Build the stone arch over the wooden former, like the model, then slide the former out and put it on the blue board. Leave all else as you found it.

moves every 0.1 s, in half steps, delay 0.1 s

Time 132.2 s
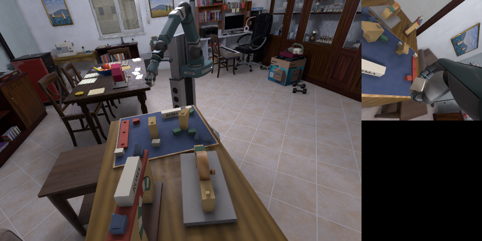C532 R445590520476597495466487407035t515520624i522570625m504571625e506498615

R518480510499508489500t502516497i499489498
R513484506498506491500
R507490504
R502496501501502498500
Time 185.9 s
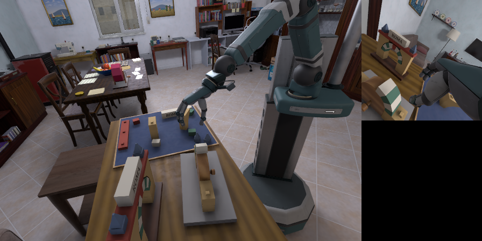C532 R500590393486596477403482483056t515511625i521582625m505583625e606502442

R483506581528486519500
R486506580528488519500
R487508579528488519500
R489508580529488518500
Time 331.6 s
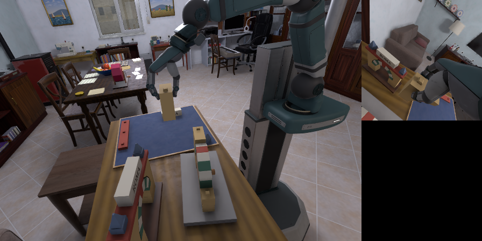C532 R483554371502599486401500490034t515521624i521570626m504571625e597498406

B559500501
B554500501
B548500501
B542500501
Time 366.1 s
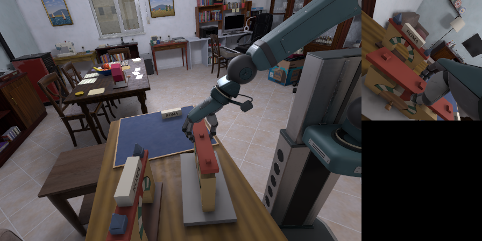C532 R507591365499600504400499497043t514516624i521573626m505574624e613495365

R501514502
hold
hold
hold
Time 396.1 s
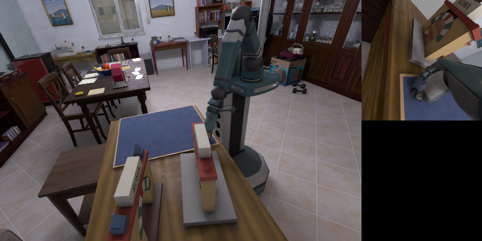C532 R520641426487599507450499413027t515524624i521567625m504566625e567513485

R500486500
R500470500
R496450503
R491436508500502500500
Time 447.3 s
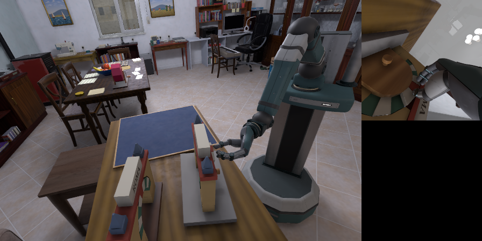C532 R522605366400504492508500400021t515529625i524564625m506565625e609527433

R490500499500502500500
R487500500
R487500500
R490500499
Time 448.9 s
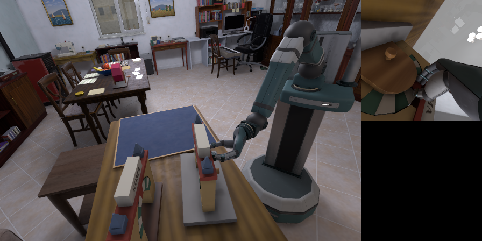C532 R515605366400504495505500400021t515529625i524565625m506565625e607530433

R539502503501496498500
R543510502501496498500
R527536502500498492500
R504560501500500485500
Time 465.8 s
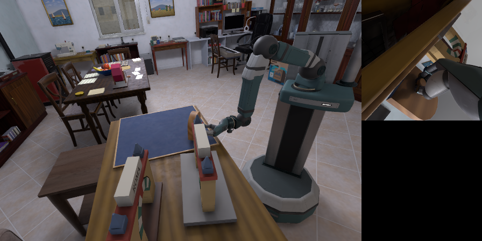C532 R512631439406495533467500405004t515537623i524558625m506555623e587542454

R500506500497500497500
R499508502497500497500
R499510502499500498500
R500512500
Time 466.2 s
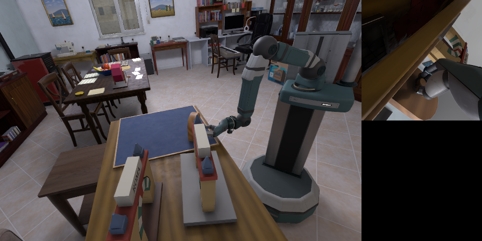C532 R512633439406498533467499406004t515537623i524558625m506555623e587543454

R500510500
hold
hold
R500502500t502511496i498491497m500496498
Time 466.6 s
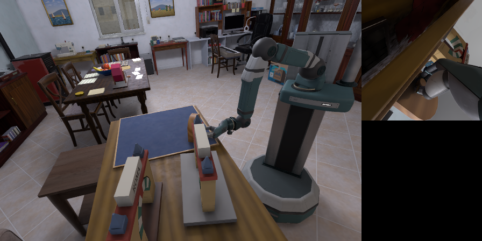C532 R512634439406498533467499406004t515537623i524558625m506555623e586544454

R500502500498500499500t501504499i499497499m500499499
Rt500499500i500501500m500501500
Rt500497500i500503500m500503500
Rt500495500i500505500m500505500
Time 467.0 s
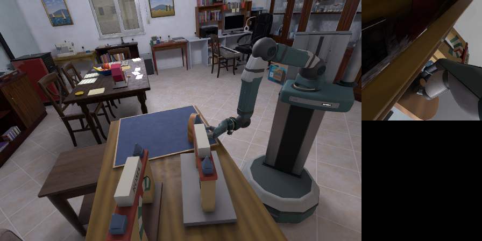C532 R512634439406498533467498406007t515535623i524559625m506556624e586544454

Rt500482500i501514500m500518500
Rt500477500i500521500m500526500
Rt500484500i500515500m500521500
Rt500493501m500509501
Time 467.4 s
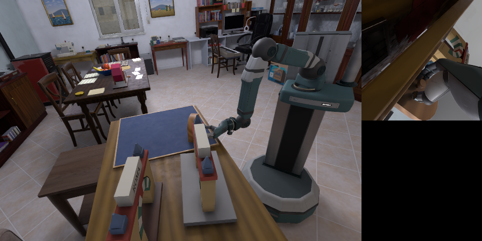C532 R512635439406498533467499406044t515517624i524576625m506577624e586544454

Rm500500501
hold
Rm500498500
Rm500499500
hold
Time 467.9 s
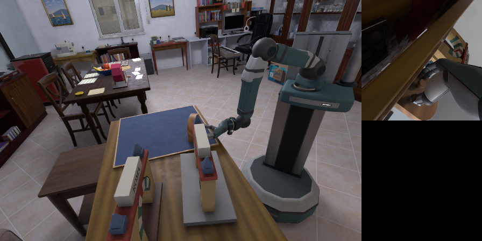C532 R512635439406498533467499406050t515514625i524580625m506580625e586544454

R502500499
R509500497
R519498493500498500500
R531498486500496500500
R544500484500494500500
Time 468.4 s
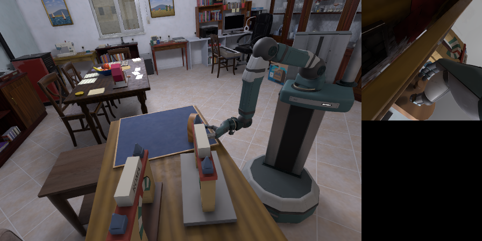C532 R516634437405499531469498405050t515514625i524580625m506579625e587544453

R556494481502492501500
R563482479502492501500
R553456483500492500500
R539434487
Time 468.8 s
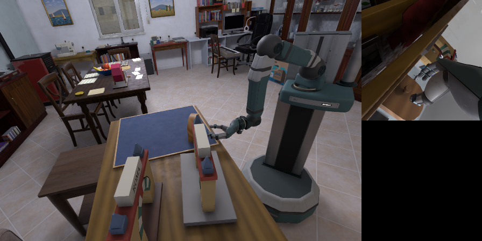C532 R527632433403499526474499403050t515514625i524580625m506579625e589541450

R528424492499496502500
R520426496
R514432496500498500500
R512438495
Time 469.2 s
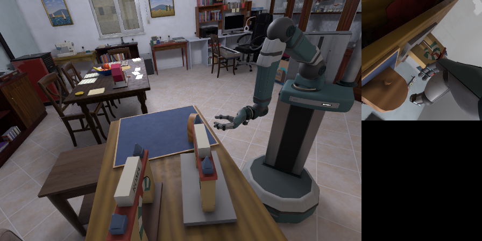C532 R533614431403498523477499403050t515514625i524580625m506579625e601523452

R509448497500498500500
R509456497
R507464498
R506472500
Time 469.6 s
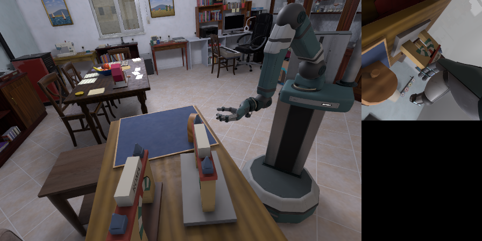C532 R535604431402499522478499402050t515514625i524580625m506579625e609514455

R502484499
R501494498500500500500
hold
hold
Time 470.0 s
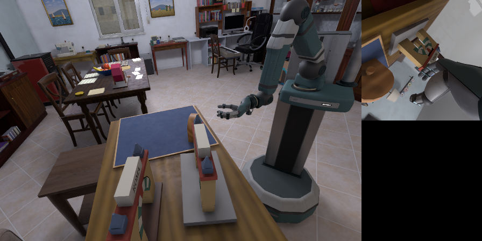C532 R535602430402499522478499402050t515514625i524580625m506579625e611512455

hold
hold
hold
hold
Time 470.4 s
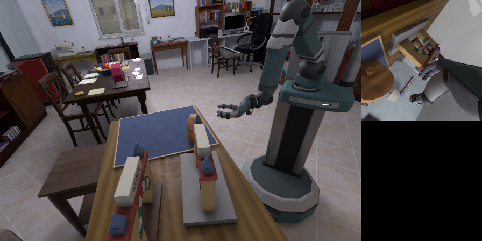C532 R535602430402498522478499402050t515514625i524580625m506579625e611512455

hold
hold
hold
hold
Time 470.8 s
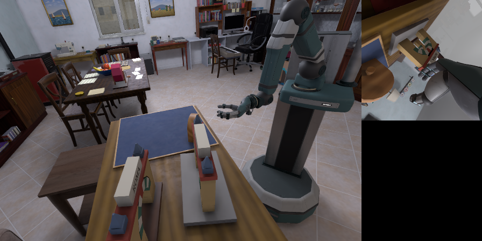C532 R536602430402498522478499402050t515514625i524580625m506579625e611512455

done
